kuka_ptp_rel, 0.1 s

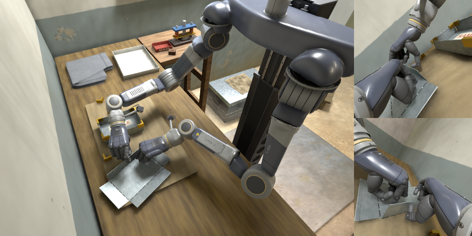R joints 27 42 -46 59 92 -69 -71, 560 -45 52, 2 48 -88, 29 84 47, 18, tips 17 23 108, 17 68 108, 6 43 74, -9 40 66, -21 39 60. L joints 22 34 -91 90 -29 -62 77, 514 -46 23, 47 -9 -88, -87 15 -47, 0, tips 21 -44 81, 17 -47 124, 6 -43 74, -10 -40 67, -22 -38 60. Torso joints 568. Base. Camera 608 437 761, -33 -61 -72, -88 48 0

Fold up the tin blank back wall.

R: PTP_REL {A1 -0.03, A2 0.03, A3 0.01, A4 -0.07, A5 0.03, A6 0.00, A7 -0.02}
R: GRIP(2.0)
